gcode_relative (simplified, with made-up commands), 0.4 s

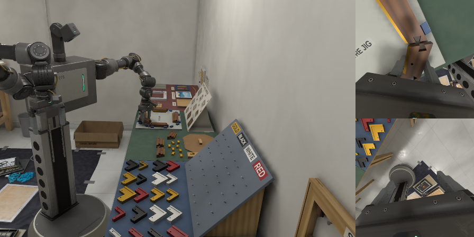R 450 -374 1172, 0 0 -100, 0 -100 0, 110. L 226 551 849, 0 0 -100, -20 -98 0, 46. Base. Camera 1412 -1010 1643, -47 80 -37, 85 52 5

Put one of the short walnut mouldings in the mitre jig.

T2 G91 G1 X0.9 Y5.1 Z-7.2 A0.0 B0.0 C0.0 S38.5
